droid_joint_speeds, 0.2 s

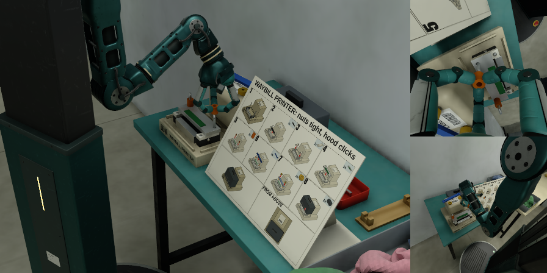R joints 20 -5 126 -32 -98 -132, 325 -147 140, -1 3 -100, -19 98 3, 15, tips 0 -15 135, 14 8 135, -14 8 135. Torso joints 757. Base. Camera -841 -956 994, 68 49 -55, 59 -81 0

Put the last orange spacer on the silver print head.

[0.01, -0.04, -0.09, 0.01, 0.11, 0.06, 1.00, 0.000, 0.000, 0.000, 0.000, 0.000, 0.000, 0.000, 0.000, 0.000, 0.000, 0.000, 0.000, 0.00]
